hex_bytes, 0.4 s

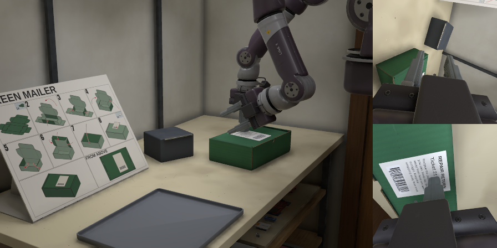R 183 372 1428, -4 100 -3, -77 -1 63, 0. L 117 299 1214, -67 50 55, -38 -86 33, 40. Base. Camera 455, 0 24 97, 100 0 0

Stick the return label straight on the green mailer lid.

8047FC831801734801FFF8358177FE80080080092B800800800
